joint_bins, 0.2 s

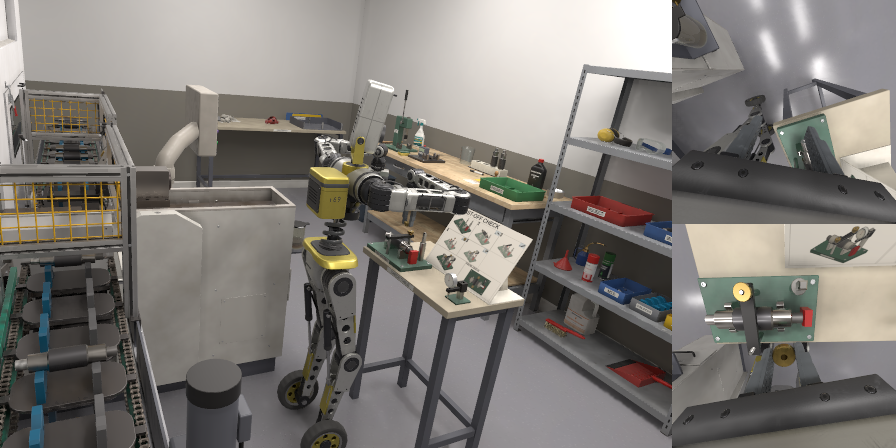R joints 89 15 -86 111 91 -94 -100, 331 10 194, 0 0 -100, 28 -96 0, 29. L joints 127 82 -117 130 -80 95 -71, 313 319 231, 0 1 -100, 88 -47 0, 60. Torso joints 481. Base. Camera -808 -1735 862, 39 86 -33, 92 -38 12

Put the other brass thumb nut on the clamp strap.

130 109 127 122 130 128 74 45 128 128 128 128 128 128 128 139 128 128 128 128
